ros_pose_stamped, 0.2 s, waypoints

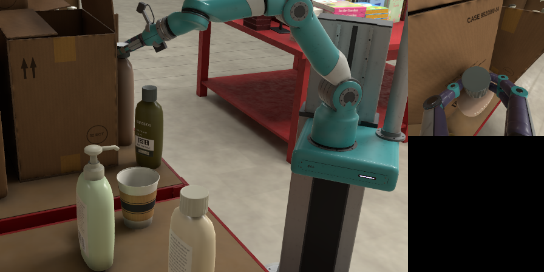R 307 -564 269, 3 -87 -50, -100 -3 0, 37, tips 0 -25 122, 10 26 123, -10 25 123. Camera 1626 75 674, -87 -26 -41, -31 95 5
pose: {position: {x: 0.3067, y: -0.5635, z: 0.2688}, orientation: {x: 0.624, y: -0.601, z: 0.359, w: 0.348}}
gripper: {position: 0.0366}
thumb: {thumb_x: 0.0000, thumb_y: -0.0255, thumb_z: 0.1216}
index: {index_x: 0.0097, index_y: 0.0255, index_z: 0.1228}
middle: {middle_x: -0.0097, middle_y: 0.0255, middle_z: 0.1229}

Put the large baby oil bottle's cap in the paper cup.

pose: {position: {x: 0.3060, y: -0.5651, z: 0.2577}, orientation: {x: 0.727, y: -0.479, z: 0.411, w: 0.271}}
gripper: {position: 0.0224}
thumb: {thumb_x: 0.0000, thumb_y: -0.0004, thumb_z: 0.1120}
index: {index_x: 0.0097, index_y: 0.0054, index_z: 0.1171}
middle: {middle_x: -0.0097, middle_y: 0.0054, middle_z: 0.1171}
